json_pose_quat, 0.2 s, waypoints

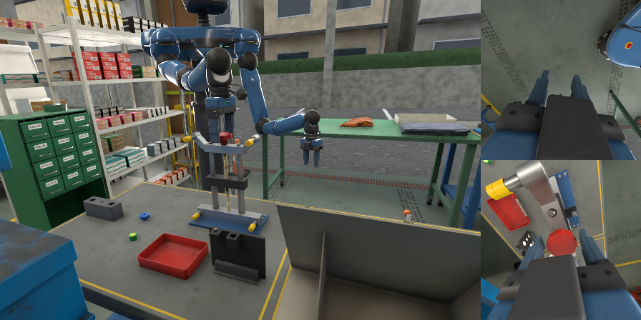R 741 -99 1048, -1 -1 -100, -66 76 0, 68. L 471 397 801, 3 2 -100, -89 -46 -3, 44. Base. Camera 1529 -276 1231, -91 27 -31, 29 95 -4
{"right": {"position": [0.741, -0.099, 1.048], "rotation": [0.004, 0.350, -0.937, 0.003], "gripper": 0.068}, "left": {"position": [0.471, 0.397, 0.801], "rotation": [0.014, -0.854, 0.520, -0.008], "gripper": 0.044}, "base": [0.000, 0.000, 0.000]}

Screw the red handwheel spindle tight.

{"right": {"position": [0.740, -0.094, 1.049], "rotation": [0.000, 0.577, -0.817, -0.001], "gripper": 0.064}, "base": [0.000, 0.000, 0.001]}
